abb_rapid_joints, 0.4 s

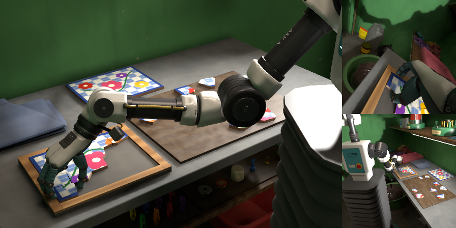R joints 34 -2 63 20 -59 -33, 628 -153 883, 9 5 -99, 87 48 10, 54, tips 15 12 124, 24 81 125, 6 81 125, -10 43 56, -22 41 51. Torso joints 454. Base. Camera 446 771 1599, -6 -87 -49, -100 8 -1
MoveAbsJ [33.5,-1.7,62.9,20.5,-59.0,-32.9], vmax, fine, tool0;
g_MoveTo 54.3;
Set_thumb [15.3,12.0,124.4];
Set_index [24.2,81.2,125.2];
Set_middle [6.4,81.4,125.2];
Set_ring [-9.9,43.1,55.9];
Set_little [-21.7,41.2,50.9];
Set_torso [453.8];
Set_base [0.0,0.0,0.0];

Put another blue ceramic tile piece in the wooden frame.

MoveAbsJ [33.9,-2.1,66.1,18.7,-63.1,-31.1], vmax, fine, tool0;
g_MoveTo 55.5;
Set_thumb [15.3,10.6,124.4];
Set_middle [6.3,81.2,125.2];
Set_ring [-9.8,41.4,60.0];
Set_little [-21.2,39.6,55.0];
Set_base [0.0,0.2,0.0];
